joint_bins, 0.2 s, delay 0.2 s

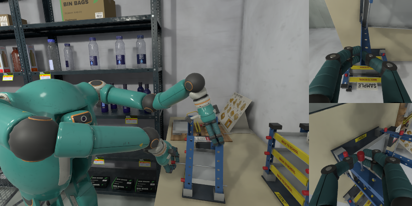R joints 93 31 -89 81 104 -31 -32, 512 136 143, 13 68 -72, -9 73 67, 6, tips 0 -12 145, 12 12 146, -12 10 145. L joints 83 25 -27 57 36 -100 -50, 679 157 258, 37 7 -92, -21 98 -1, 0, tips 0 7 144, 12 -5 146, -12 -5 146. Torso joints 479. Base. Camera 729 -476 539, -43 88 -21, 90 43 -3

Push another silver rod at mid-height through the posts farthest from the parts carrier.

127 127 129 126 129 127 126 0 128 128 128 128 128 128 128 128 128 128 128 128 128 128 128 128 0 128 128 128 128 128 128 128 128 128 128 128 128 128
